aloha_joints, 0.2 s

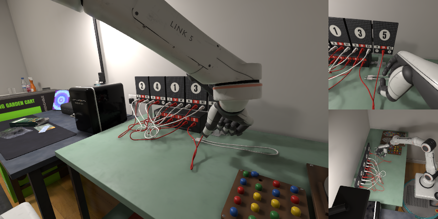R joints 37 16 106 -103 -52 136, 643 -204 853, 18 48 -86, 97 -23 7, 1, tips 24 50 154, 25 83 157, 9 62 105, -14 57 94, -30 56 85. Torso joints 328. Base. Camera 131 -386 1097, 77 58 -28, 59 -81 -6
[0.643, 0.287, 1.851, -1.791, -0.901, 2.380, 0.01, 0.024, 0.050, 0.154, 0.025, 0.083, 0.157, 0.009, 0.062, 0.105, -0.014, 0.057, 0.094, -0.030, 0.056, 0.085, 0.328, 0.000, 0.000, 0.000]

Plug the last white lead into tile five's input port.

[0.676, 0.484, 1.588, -1.852, -1.124, 2.417, 0.01, 0.024, 0.051, 0.155, 0.025, 0.083, 0.156, 0.009, 0.062, 0.105, -0.014, 0.057, 0.094, -0.030, 0.056, 0.085, 0.328, 0.000, 0.000, 0.000]
